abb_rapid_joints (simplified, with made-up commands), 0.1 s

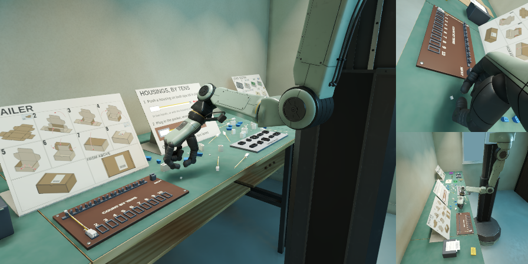R joints 101 3 92 36 -87 -76, 120 -427 813, 0 0 -100, 91 -42 0, 2, tips 22 41 129, 24 71 131, 8 53 89, -14 48 80. Torso joints 737. Base. Camera 701 134 1157, -74 -62 -26, -64 77 -2
MoveAbsJ [101.4,3.0,92.5,35.9,-86.7,-76.0], v10, fine, tool0;
g_MoveTo 1.7;
Set_thumb [22.2,41.1,128.5];
Set_index [24.1,71.1,130.7];
Set_middle [7.8,52.6,89.2];
Set_ring [-13.5,48.4,79.8];
Set_torso [737.3];
Set_base [0.0,0.0,0.0];

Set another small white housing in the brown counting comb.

MoveAbsJ [101.0,-1.1,97.0,32.8,-78.6,-63.4], v200, fine, tool0;
g_MoveTo 1.5;
Set_thumb [22.3,40.7,128.5];
Set_index [24.1,70.6,130.5];
Set_middle [7.7,52.8,89.4];
Set_ring [-13.5,48.4,79.9];
